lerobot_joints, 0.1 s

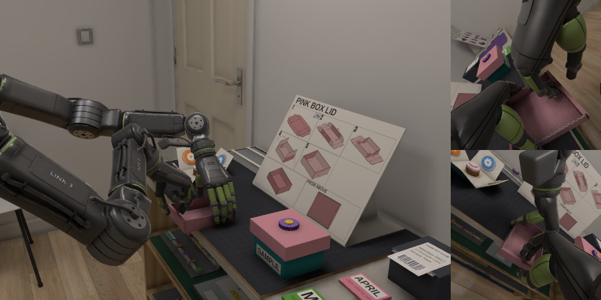R joints 46 15 -65 103 15 -93 66, 478 -3 856, -1 0 -100, 100 -1 -1, 23, tips 15 29 124, 24 69 126, 7 65 125, -10 40 65, -21 39 59. L joints 62 5 -55 41 83 -72 -69, 574 -2 831, 0 -1 -100, 2 100 -1, 96, tips 14 18 121, 21 -108 123, 4 -106 125, -13 -105 121, -28 -105 102. Torso joints 432. Base. Camera 118 -986 1362, 43 84 -32, 89 -46 0
{"right_j1.pos": 46.1, "right_j2.pos": 14.9, "right_j3.pos": -64.9, "right_j4.pos": 102.8, "right_j5.pos": 14.8, "right_j6.pos": -93.2, "right_j7.pos": 66.0, "right_grip.pos": 24, "right_thumb_x.pos": 14.6, "right_thumb_y.pos": 29.1, "right_thumb_z.pos": 124.3, "right_index_x.pos": 24.0, "right_index_y.pos": 68.7, "right_index_z.pos": 126.0, "right_middle_x.pos": 6.7, "right_middle_y.pos": 65.2, "right_middle_z.pos": 125.5, "right_ring_x.pos": -9.7, "right_ring_y.pos": 40.0, "right_ring_z.pos": 65.0, "right_little_x.pos": -21.4, "right_little_y.pos": 39.1, "right_little_z.pos": 58.9, "left_j1.pos": 61.9, "left_j2.pos": 4.8, "left_j3.pos": -54.8, "left_j4.pos": 41.3, "left_j5.pos": 82.8, "left_j6.pos": -72.1, "left_j7.pos": -69.1, "left_grip.pos": 100, "left_thumb_x.pos": 14.5, "left_thumb_y.pos": 18.3, "left_thumb_z.pos": 120.6, "left_index_x.pos": 21.0, "left_index_y.pos": -108.1, "left_index_z.pos": 122.5, "left_middle_x.pos": 4.0, "left_middle_y.pos": -105.8, "left_middle_z.pos": 125.1, "left_ring_x.pos": -12.9, "left_ring_y.pos": -105.4, "left_ring_z.pos": 121.2, "left_little_x.pos": -28.0, "left_little_y.pos": -105.5, "left_little_z.pos": 101.5, "t1.pos": 432.1, "forward.pos": 0.0, "left.pos": 0.0, "turn_left.pos": 0.0}

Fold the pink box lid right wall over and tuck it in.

{"right_j1.pos": 45.4, "right_j2.pos": 14.9, "right_j3.pos": -65.1, "right_j4.pos": 100.7, "right_j5.pos": 14.3, "right_j6.pos": -90.8, "right_j7.pos": 65.8, "right_grip.pos": 27, "right_thumb_x.pos": 14.7, "right_thumb_y.pos": 28.2, "right_thumb_z.pos": 124.3, "right_index_x.pos": 24.0, "right_index_y.pos": 66.9, "right_index_z.pos": 125.5, "right_middle_x.pos": 6.6, "right_middle_y.pos": 69.0, "right_middle_z.pos": 125.6, "right_ring_x.pos": -9.7, "right_ring_y.pos": 40.0, "right_ring_z.pos": 65.5, "right_little_x.pos": -21.2, "right_little_y.pos": 39.1, "right_little_z.pos": 59.1, "left_j1.pos": 61.8, "left_j2.pos": 4.9, "left_j3.pos": -54.8, "left_j4.pos": 41.5, "left_j5.pos": 82.7, "left_j6.pos": -71.9, "left_j7.pos": -69.0, "left_grip.pos": 99, "left_thumb_x.pos": 14.9, "left_thumb_y.pos": 4.7, "left_thumb_z.pos": 124.5, "left_index_x.pos": 20.7, "left_index_y.pos": -99.5, "left_index_z.pos": 125.9, "left_middle_x.pos": 3.2, "left_middle_y.pos": -102.1, "left_middle_z.pos": 125.9, "left_ring_x.pos": -12.9, "left_ring_y.pos": -102.7, "left_ring_z.pos": 122.0, "left_little_x.pos": -28.0, "left_little_y.pos": -105.3, "left_little_z.pos": 101.9, "t1.pos": 432.1, "forward.pos": 0.1, "left.pos": 0.0, "turn_left.pos": 0.0}
